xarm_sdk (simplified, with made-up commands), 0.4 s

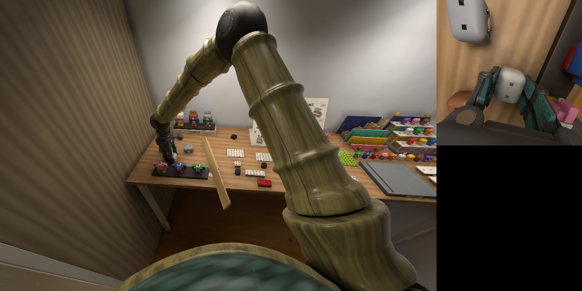R 757 69 790, 0 0 -100, -94 35 0, 45. Base. Head -16 41. Camera 131 -22 1377, 72 -21 -66, -28 -96 0
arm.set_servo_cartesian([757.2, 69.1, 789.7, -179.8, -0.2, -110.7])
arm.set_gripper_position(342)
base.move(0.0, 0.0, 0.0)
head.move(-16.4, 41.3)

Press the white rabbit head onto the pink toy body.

arm.set_servo_cartesian([757.1, 68.3, 801.0, -179.8, -0.4, -110.8])
arm.set_gripper_position(250)
base.move(0.0, 0.0, 0.1)
head.move(-16.2, 41.3)
